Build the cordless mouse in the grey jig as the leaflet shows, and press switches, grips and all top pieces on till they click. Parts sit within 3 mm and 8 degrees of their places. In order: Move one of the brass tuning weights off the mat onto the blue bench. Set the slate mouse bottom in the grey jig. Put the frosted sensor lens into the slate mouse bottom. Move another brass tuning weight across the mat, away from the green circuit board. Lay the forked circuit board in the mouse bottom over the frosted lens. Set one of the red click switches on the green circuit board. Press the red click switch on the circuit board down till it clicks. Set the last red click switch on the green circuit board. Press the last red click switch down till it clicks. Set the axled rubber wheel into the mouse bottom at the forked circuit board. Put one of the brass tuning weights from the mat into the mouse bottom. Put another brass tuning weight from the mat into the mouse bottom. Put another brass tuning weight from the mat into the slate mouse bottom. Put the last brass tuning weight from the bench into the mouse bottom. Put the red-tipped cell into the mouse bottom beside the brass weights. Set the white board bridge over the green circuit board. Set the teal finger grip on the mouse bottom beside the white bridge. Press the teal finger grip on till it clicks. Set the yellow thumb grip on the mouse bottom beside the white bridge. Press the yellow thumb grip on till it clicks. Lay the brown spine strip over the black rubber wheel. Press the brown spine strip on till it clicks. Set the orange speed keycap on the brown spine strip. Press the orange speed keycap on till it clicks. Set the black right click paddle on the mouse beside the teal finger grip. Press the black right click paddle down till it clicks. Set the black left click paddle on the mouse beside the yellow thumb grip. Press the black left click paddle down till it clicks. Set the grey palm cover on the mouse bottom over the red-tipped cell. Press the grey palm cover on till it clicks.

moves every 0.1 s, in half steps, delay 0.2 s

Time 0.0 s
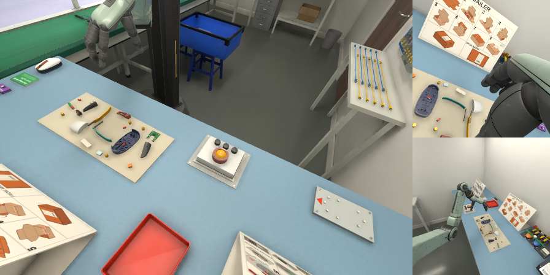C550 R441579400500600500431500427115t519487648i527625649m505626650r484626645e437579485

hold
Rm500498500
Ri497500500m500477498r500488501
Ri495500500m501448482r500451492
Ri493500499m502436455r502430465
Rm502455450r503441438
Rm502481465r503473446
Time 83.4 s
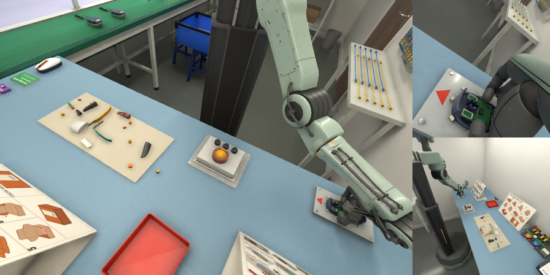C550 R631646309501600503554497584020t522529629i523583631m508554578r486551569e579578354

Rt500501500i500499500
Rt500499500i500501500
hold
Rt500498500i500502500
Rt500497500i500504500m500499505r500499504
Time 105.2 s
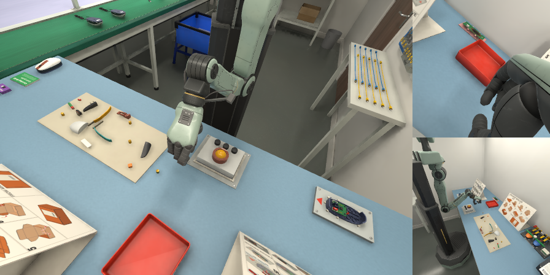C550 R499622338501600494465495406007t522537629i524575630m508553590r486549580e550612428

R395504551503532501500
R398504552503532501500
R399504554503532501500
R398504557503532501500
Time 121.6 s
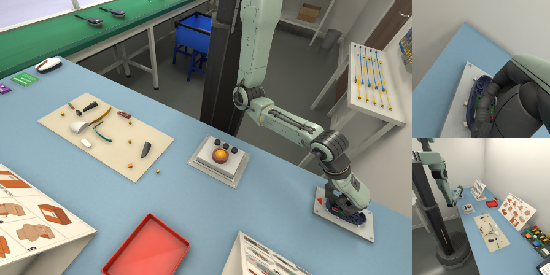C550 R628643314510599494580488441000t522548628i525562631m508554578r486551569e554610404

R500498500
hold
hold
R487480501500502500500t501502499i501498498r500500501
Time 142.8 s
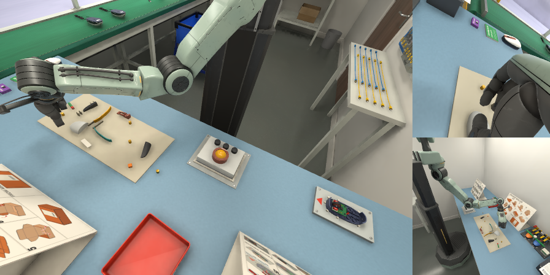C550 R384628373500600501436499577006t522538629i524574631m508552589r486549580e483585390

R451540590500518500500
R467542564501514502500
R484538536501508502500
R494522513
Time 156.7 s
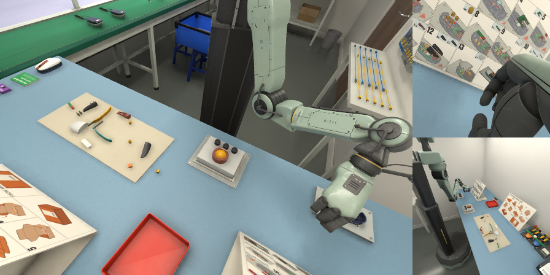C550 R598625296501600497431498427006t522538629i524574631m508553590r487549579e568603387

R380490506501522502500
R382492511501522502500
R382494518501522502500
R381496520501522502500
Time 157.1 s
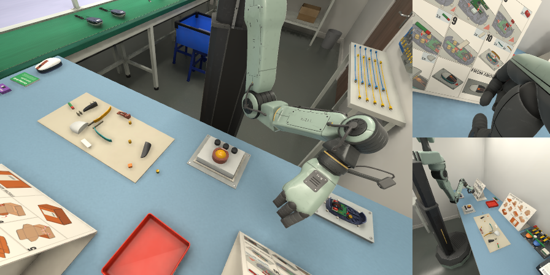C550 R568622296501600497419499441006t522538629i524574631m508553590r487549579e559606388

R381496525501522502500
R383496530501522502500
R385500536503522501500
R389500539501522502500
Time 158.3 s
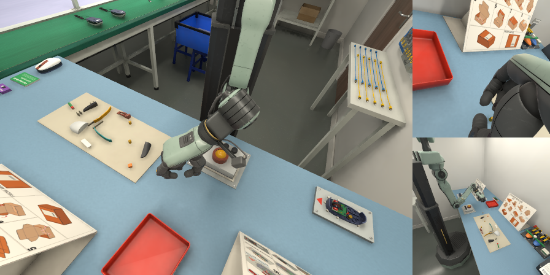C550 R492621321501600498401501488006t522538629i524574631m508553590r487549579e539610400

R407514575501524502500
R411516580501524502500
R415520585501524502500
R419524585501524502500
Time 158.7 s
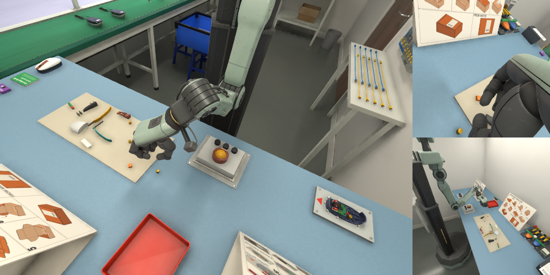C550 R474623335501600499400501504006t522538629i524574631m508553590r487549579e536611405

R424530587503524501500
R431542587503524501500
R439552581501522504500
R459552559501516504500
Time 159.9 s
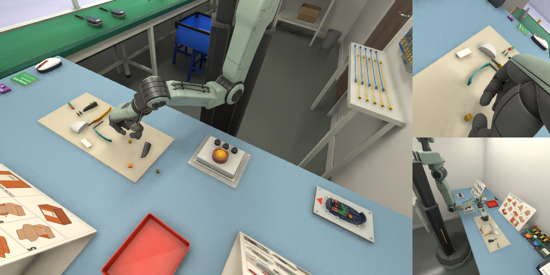C550 R443641369500600500407500536006t522538629i524574631m508553590r487549579e536612414

R500524500
R500518500
R500512500
R500506500
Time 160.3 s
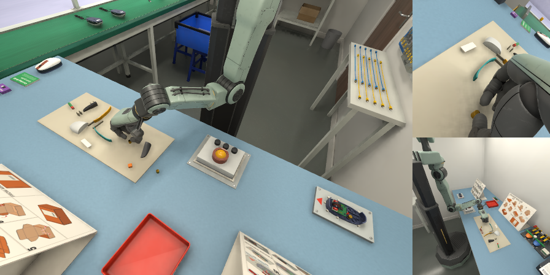C550 R443647369500600500407500536006t522538629i524574631m508553590r487549579e537612415

hold
hold
Rt500505500i500496500
Rt500506500i501494500
hold
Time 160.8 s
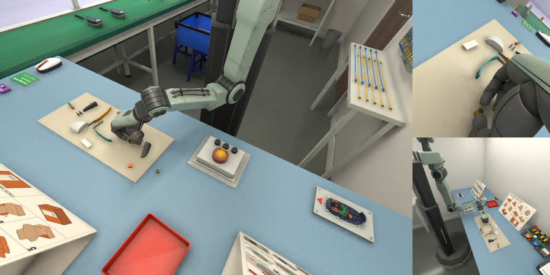C550 R443649369500600500407500536006t522538629i524574631m508553590r487549579e537612416

Rt500503500i501494500
Rt500498500i500497500
Rt500500498i500498498m500500499
Rt500502498i500497497m500500496r500500496
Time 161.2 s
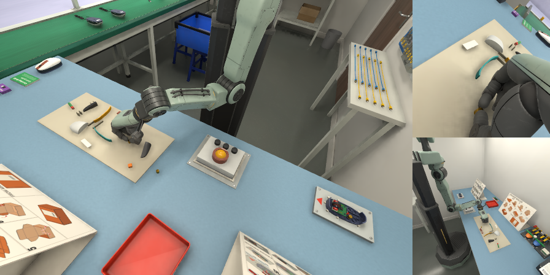C550 R443649369500600500407500536000t522544629i525569632m508553590r487549579e537612416

hold
Rt501504499m500500496
R500496500m500500496r500500497
R500490500m500500496r500500497
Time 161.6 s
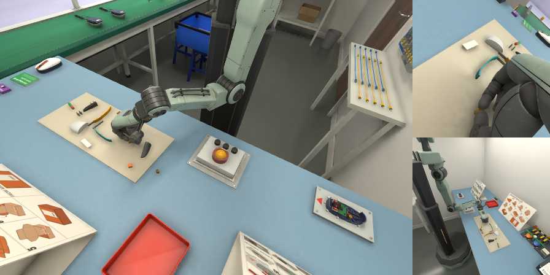C550 R443649369500600500407500536000t522543628i525567630m508553586r487549576e537612416

R500482500m500500496r500500497
R500474500i500497499m500500496r500501497
R500464500
R500468500
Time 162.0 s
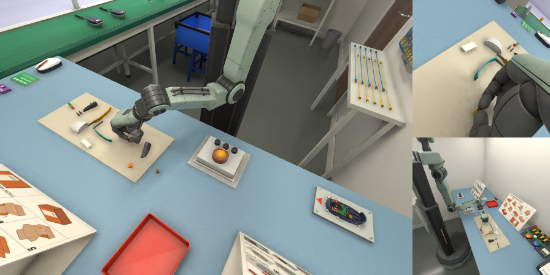C550 R443647369500600500407500536000t523543629i525567630m508553582r487549573e537612415

R500484500t500504498m500501499r500501498
hold
hold
hold
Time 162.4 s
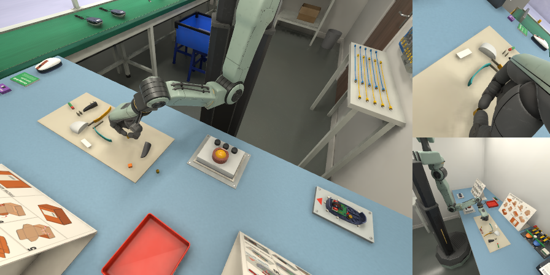C550 R443641369500600499407500536000t523543629i525567631m508553579r487550570e535612414

R510478494500496500500
R524454484500492500500
R550444468501484502500
R576446453501476502500
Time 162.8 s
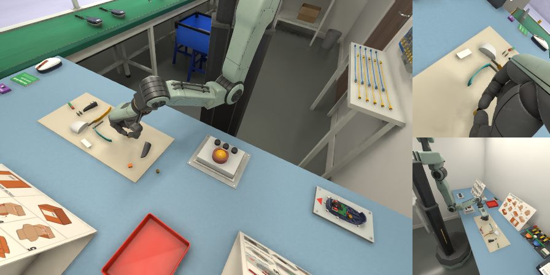C550 R444639369500600500406500535000t522544628i525567631m508554578r487550569e535612414

R590456446500472500500
R596466443499470498500
R600474442499470498500
R602478443499470498500
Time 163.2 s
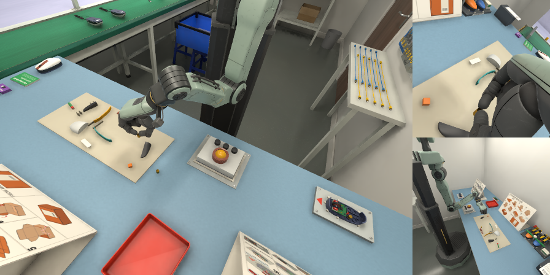C550 R459627359498600500402498520000t522544628i525567631m508554578r487550569e539612415

R603482445497470499500
R604486447497470499500
R606488448499470498500
R607490450499470498500
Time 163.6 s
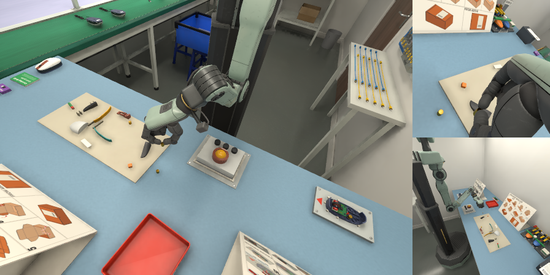C550 R481622347498600499400498497000t522544628i525567631m508554578r487550569e543612418

R608494452499470498500
R610494453499470498500
R611496455497470497500
R610496457497470497500
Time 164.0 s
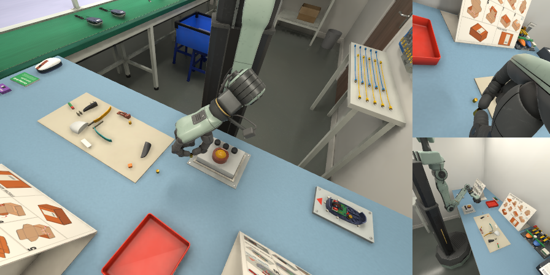C550 R504620336497600499403497475000t522544628i525567631m508554578r487550569e544612419

R611498459499470498500
R613500460499470498500
R614500462499470496500
R615502464499472496500
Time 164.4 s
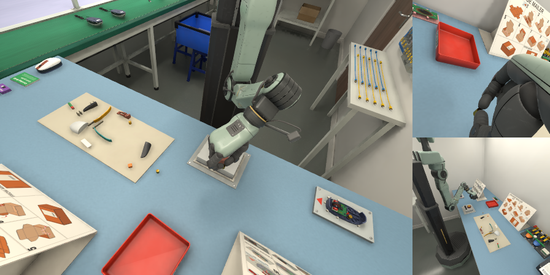C550 R529619327497600497411496454000t522544628i525567631m508554578r487550569e545612416

R614504468499472498500
R615504470499470498500
R615504470499470498500
R616506472499470496500
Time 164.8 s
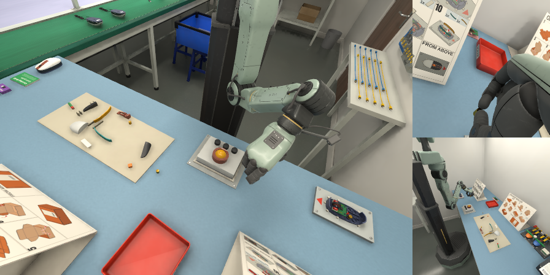C550 R551619320498600496421496439000t522544628i525567631m508554578r487550569e549612411

R617508476497472497500
R618510478497472499500
R617512480499470498500
R618514482499470496500
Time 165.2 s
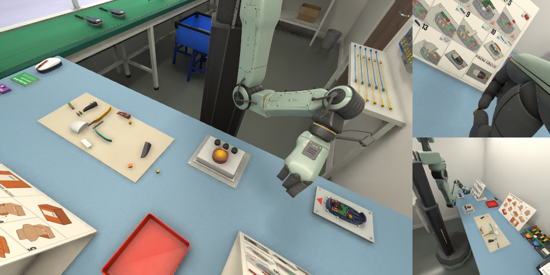C550 R576620315499600495437495423000t522544628i525567631m508554578r487550569e556610405

R619516486499470496500
R618520489499470498500
R616526489499472498500
R615532492499472496500
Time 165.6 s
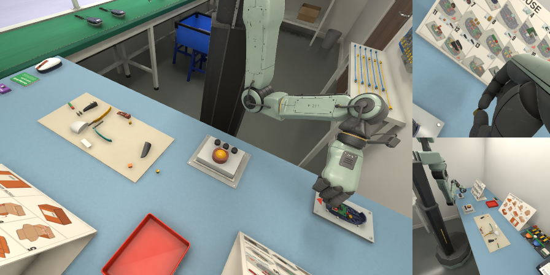C550 R605623310500600494457494410000t522544628i525567631m508554578r487550569e564608400

R607546495497472497500
R594558498497476497500
R559560498499484496500
R523552499
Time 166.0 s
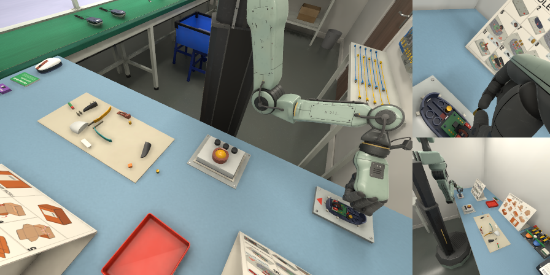C550 R629631309501600493477494403000t522544628i525567631m508554578r487550569e572606397

R504532500
hold
hold
hold
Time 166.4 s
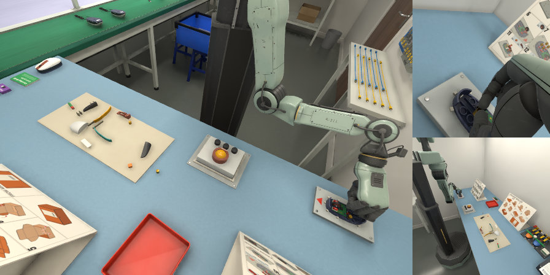C550 R637641309502600493484493402000t522544628i525567631m508554578r487550569e573605398

R500510500504498494500
R499518498507498491500
R497518499
R499512498
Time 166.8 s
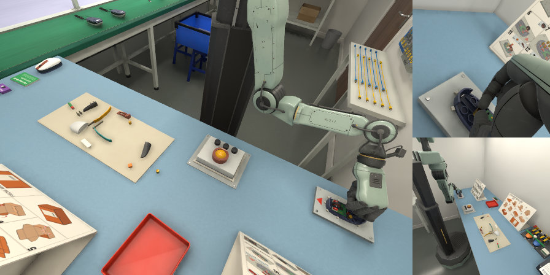C550 R638641309504600493484494401000t522544628i525567631m508554578r487550569e572606398

R500510500
R500508500
R500506500
R500504500
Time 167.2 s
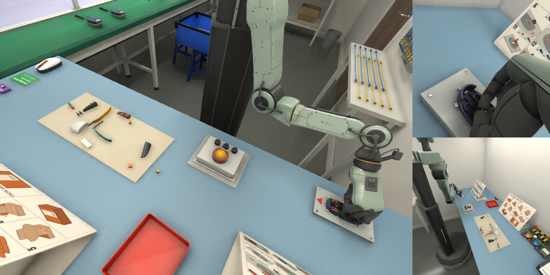C550 R638645309507600496485497401000t522544628i525567631m508554578r487550569e571606398

hold
R500502500
hold
hold
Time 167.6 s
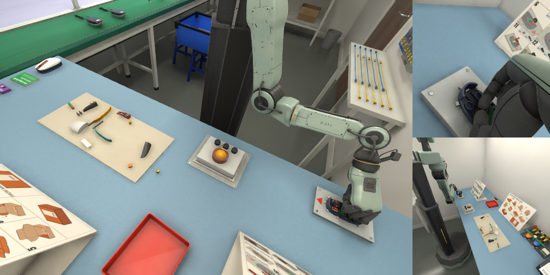C550 R638646309507600496484497401000t522544628i525567631m508554578r487550569e571606398

hold
hold
Rt500503499i501497499
Rt500501500i500499500
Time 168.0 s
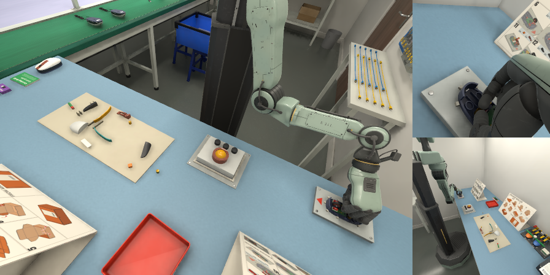C550 R638646309507600496484497401000t522544628i525567631m508554578r487550569e571606398

Rt500499500i500501500
hold
Rt500499500i500502500
Rt500497500i499504500m500499503r500499503
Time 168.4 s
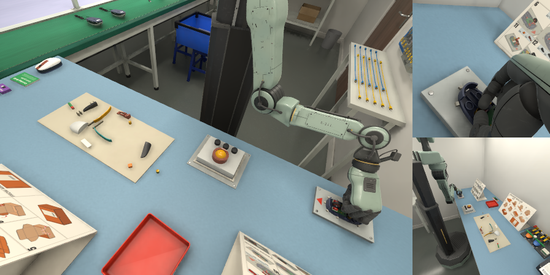C550 R637646309507600496484497401000t522543629i525567631m508554578r487550569e571606398

Rm500499505r500499505
Rm500499506r500499506
Ri500502500m500500503
R500496500m500500502
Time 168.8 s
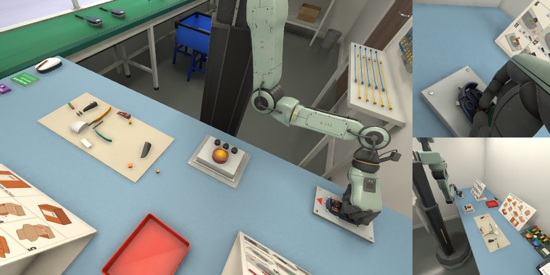C550 R638646309507600496484497401001t522541629i524570631m508553580r487550571e571606398

R500492500
R500484500t500501500m500500502r500499501
R498478501m500500503r500499503
R500474500i500499500
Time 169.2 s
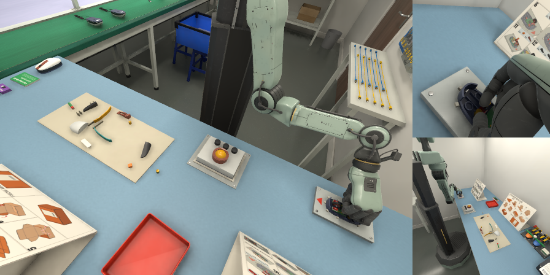C550 R638645309507600496485497401004t522540629i524573631m508553585r487549576e571606398

R500474500m500500503r500500503
R500484500
Rm500500502
hold
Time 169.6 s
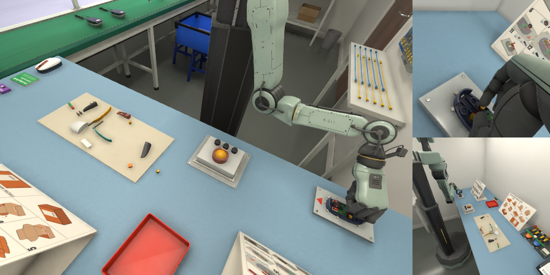C550 R637640309507600496484497401002t522541629i524572631m508552588r487548579e572606397

hold
R487480501500504500500t500497500i500503500
R468460502500508500500
R436452506503514501500
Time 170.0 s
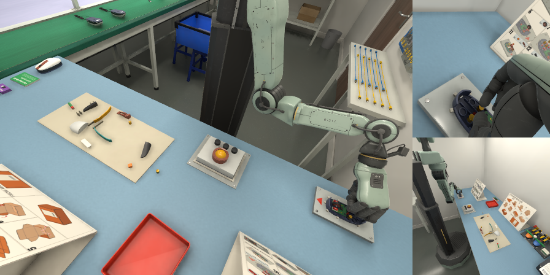C550 R637639309507600496484497401002t522541629i524572631m508552589r487548580e572605397

R407456510503522501500
R391464512501526502500
R388472516501526502500
R387478518501526502500
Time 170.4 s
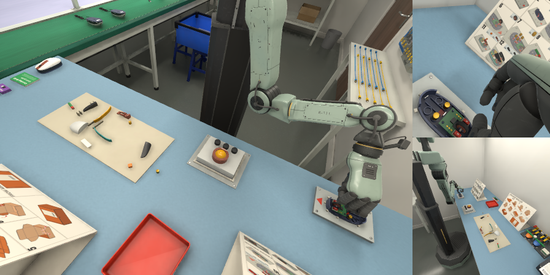C550 R621629310507600496471498404006t522538629i524575631m508552590r487548580e568607399

R385482519501526504500
R386486521503526503500
R385488525503528503500
R386490527501528504500
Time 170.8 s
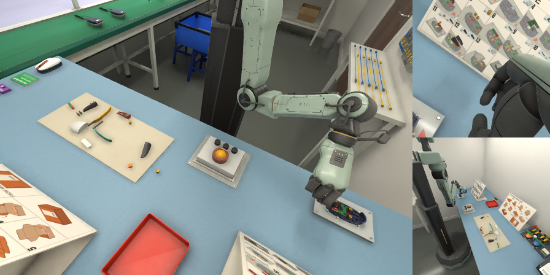C550 R599624313505600495455498411007t522538629i524575631m508552590r487548580e559610404

R387492529501526504500
R388494533501526504500
R386496533501526502500
R387496535503526501500
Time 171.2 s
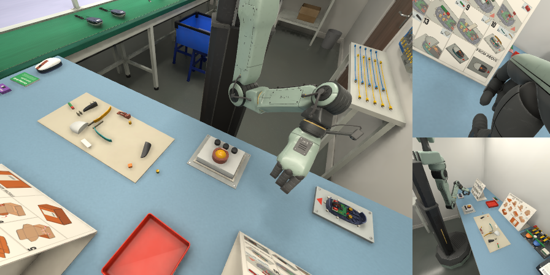C550 R574622319504600495438498421007t522538629i524575631m508552590r487548580e551612411

R390496538503528503500
R389498541501528504500
R390500543501526504500
R391500545501526504500
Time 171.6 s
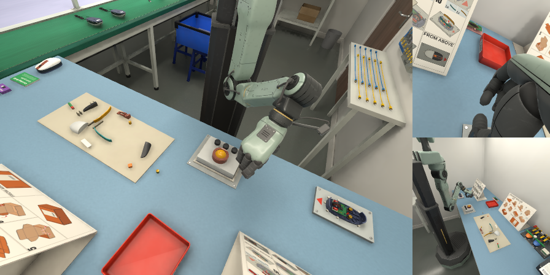C550 R550621327503600496424499435007t522538629i524575631m508552590r487548580e545612419

R391500546501528504500
R393502550501528502500
R395504551503526501500
R398504552503526503500
